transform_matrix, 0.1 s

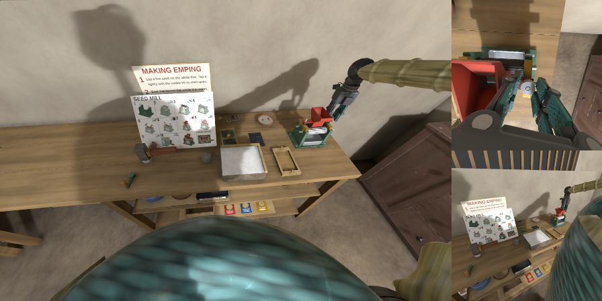R 864 -450 177, -1 -1 -100, 1 -100 1, 30. Camera 127 10 675, 63 10 -77, 15 -99 0
matrix: 1.000 0.010 -0.010 0.864 0.010 -1.000 -0.007 -0.450 -0.010 0.007 -1.000 0.177; gripper: 0.030

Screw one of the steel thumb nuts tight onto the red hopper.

matrix: 0.894 0.448 -0.008 0.863 0.448 -0.894 -0.005 -0.450 -0.010 0.001 -1.000 0.176
